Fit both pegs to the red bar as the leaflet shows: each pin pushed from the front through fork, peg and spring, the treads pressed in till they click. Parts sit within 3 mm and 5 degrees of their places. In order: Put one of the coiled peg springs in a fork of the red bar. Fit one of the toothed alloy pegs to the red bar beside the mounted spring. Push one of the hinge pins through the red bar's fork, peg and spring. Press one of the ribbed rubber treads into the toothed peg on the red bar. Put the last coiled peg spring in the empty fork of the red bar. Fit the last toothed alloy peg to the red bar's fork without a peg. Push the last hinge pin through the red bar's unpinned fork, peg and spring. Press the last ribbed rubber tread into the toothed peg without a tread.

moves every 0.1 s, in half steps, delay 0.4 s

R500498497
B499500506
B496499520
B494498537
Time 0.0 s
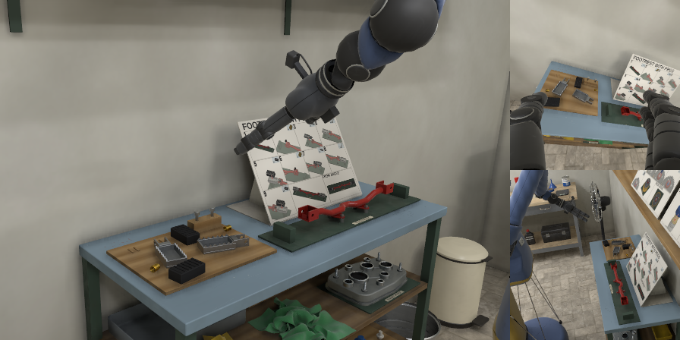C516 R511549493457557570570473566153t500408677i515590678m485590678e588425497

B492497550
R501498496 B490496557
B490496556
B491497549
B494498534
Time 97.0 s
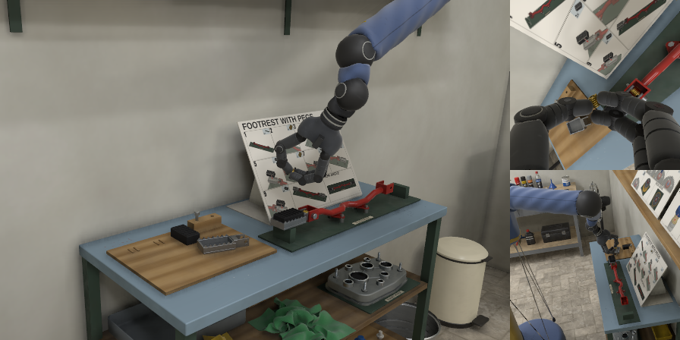C516 R529593566455584532587549494000t500486659i515512660m485505658e635464608

R598498573519482479500e604492505
R597498572518482481500e609494499
R595496574516484479500
R594500569515486478500e611512488
R588502567502484480500e625522479
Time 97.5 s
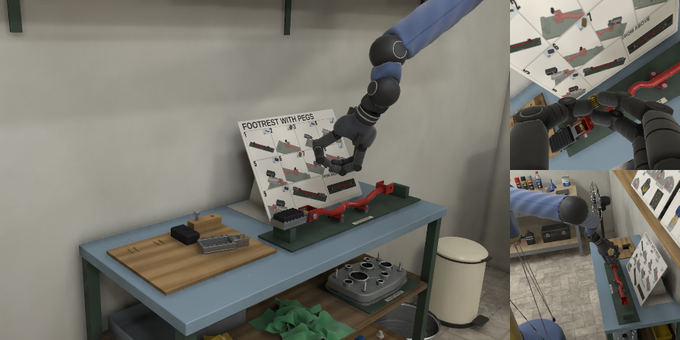C516 R557594588463584540593532519000t500486659i515512660m485505658e663460611

R585506567482482481500e632522474
R575510563467484483500e618524469
R565510557454484485500e582514475
R562518554446482485500
R557524550444484493500
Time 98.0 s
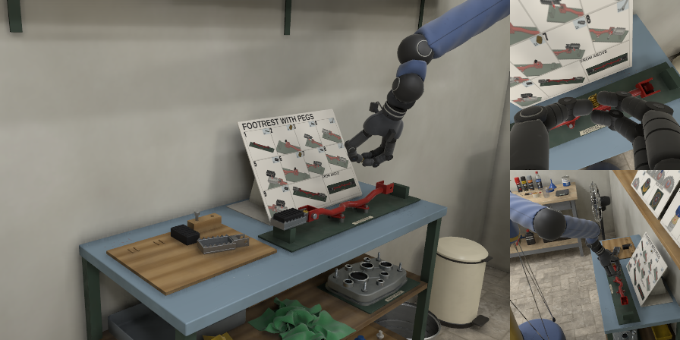C516 R582595608473589537592514536000t500486659i515512660m485505658e697463607

R549522547449486497500
R550526543457488499500
R541528532470490500500
R528526520483494501500
R516520509493496499500
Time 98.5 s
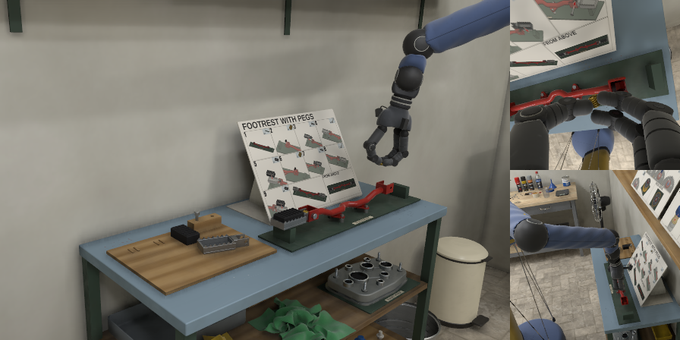C516 R599602622480597489588523542000t500486659i515512660m485505658e708465604

R507508501
R501500499
hold
hold
hold
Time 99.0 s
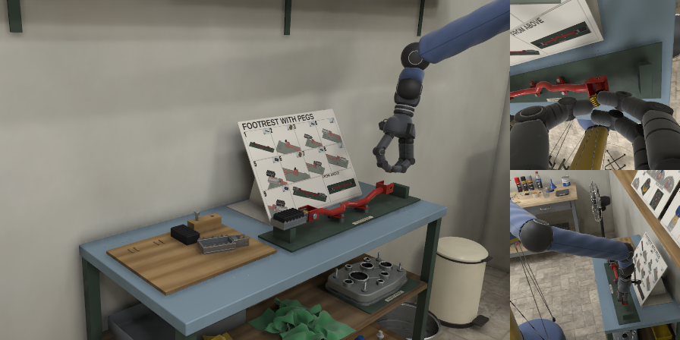C516 R606608627481594473585530543000t500486659i515512660m485505658e704466605

Rt500504498m500497500
Rm500506503
Rm500506503
Rm500506503
Rm500506503
Rm500506503
Rm500506503
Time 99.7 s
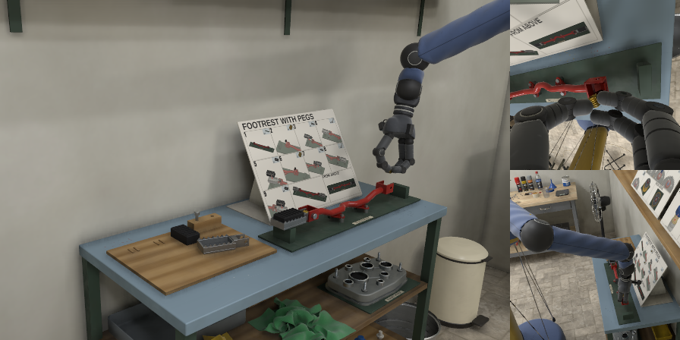C516 R605608627481594473585529543001t500486659i515512660m485506660e703467605

Rm500506503
Rm500506503
Rm500506503
Rm500506503
Rm500506502
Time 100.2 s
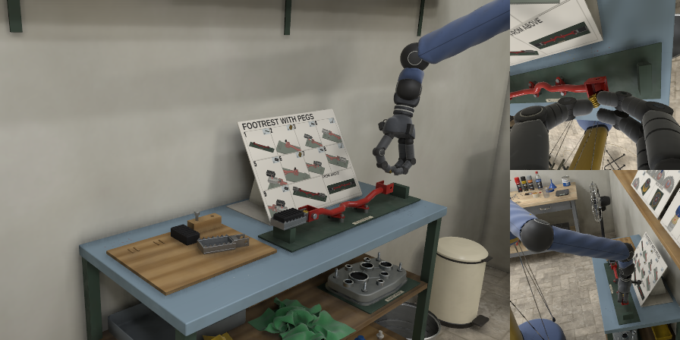C516 R605608627481594473585529543006t500485659i515512660m485515664e703467605

R500498497m500506502
R500510497500502500500
R500522497497504500500
R500528494496504499500
R498526496499504499500
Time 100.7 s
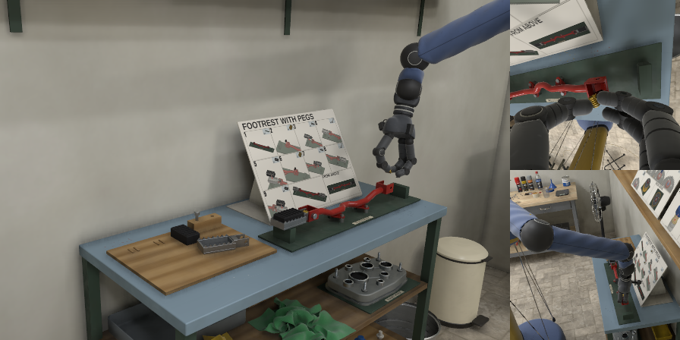C516 R605608627481594473585529543011t500485659i515512660m485524668e703467605

R500520497
R501512496
R501504496e483500506
hold
hold
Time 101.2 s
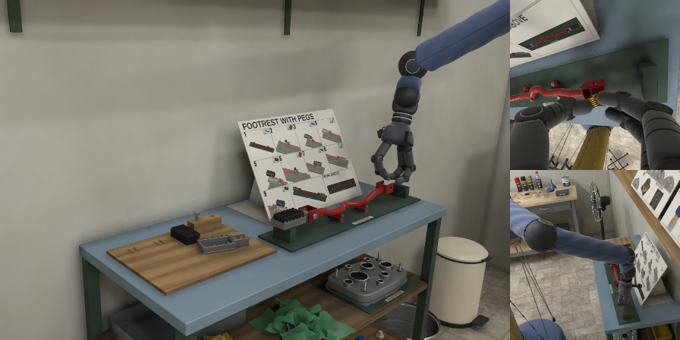C516 R605615627481594471587529539012t500485659i515512660m485527669e699469606

hold
Rt500503498i500494497m500505501
R501496499t500501499i500498499m500502500
Rt500499500i500501500m500500501
R500494497t500498500i500502500m500499504
Rt500497500i500503500m500501507
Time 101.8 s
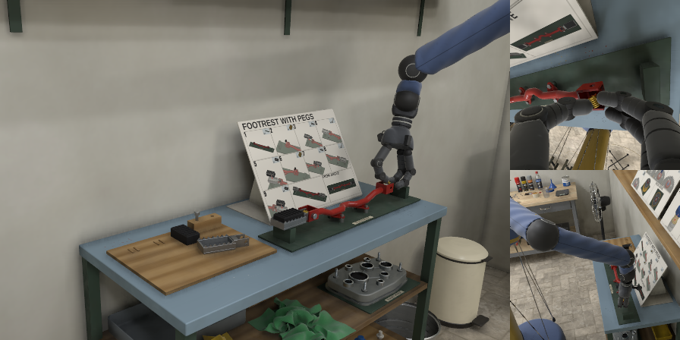C516 R605617627481594472587529539012t500485659i515512660m485527669e698468606

Rt500497500m500500502
Rt500495500i500504500m500500497
Rt500492500i500510500m500503493
Rm500506492
R503492497m500504491
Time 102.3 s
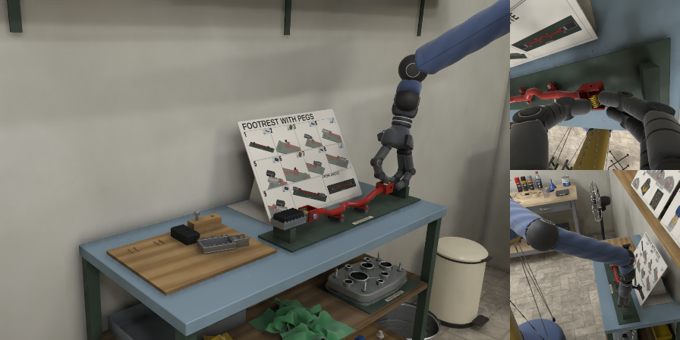C516 R605617627481594472587530539018t500482659i515515661m485531675e698468606

R503484497m500501492
R500472497m500498495
R501462493m500496498
R512454478i500500499m500495499
R521450462m500494500
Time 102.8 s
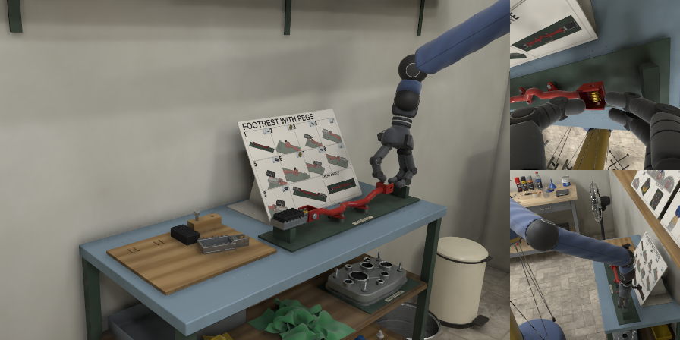C516 R605616627481594472587530539033t500474659i515524661m485533664e699468606

R519462458m500495500
R517478464
R509490481
R503496494
hold
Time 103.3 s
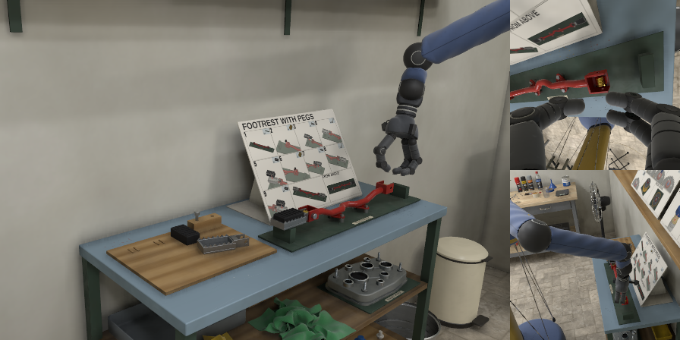C516 R608605622481594472587529539030t500474659i515525660m485527660e710465603

hold
Ri500501501
R501496496t500493507i500508507m500508507
Rt500475517i500528518m500528518
Rt500450518i500550518m500550518
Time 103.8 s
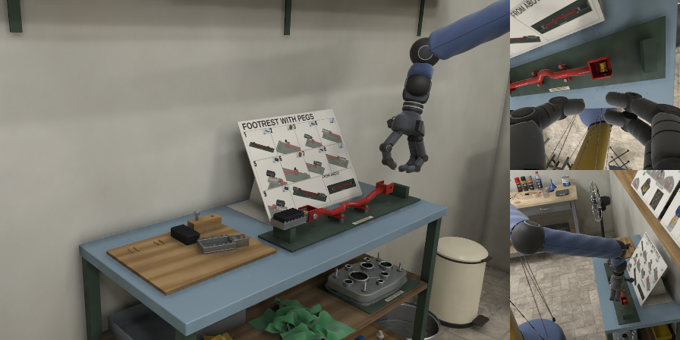C516 R609604619481594472587529539029t500474659i515525660m485525660e711465603

Rt500446510i500554509m500554509
Rt500463501m500536500
Rt500482497i500517497m500517497
hold
hold
